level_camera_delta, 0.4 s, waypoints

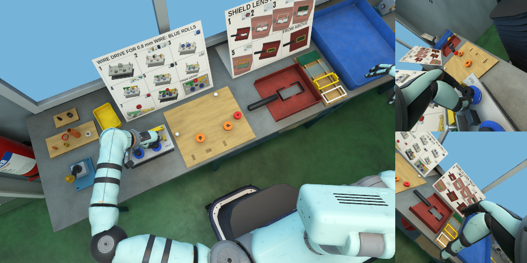R 541 619 335, 0 100 0, -42 0 91, 81, tips 13 -10 103, 18 89 104, 3 89 105. L -165 865 230, 1 100 0, -86 1 -51, 7, tips 20 -25 104, 13 -53 104, 6 -37 53. Base. Camera 966, 0 95 31, 100 0 0

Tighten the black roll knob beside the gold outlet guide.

R501500498500500500500 L500500499499501500493t495477491i504523490 B500500500
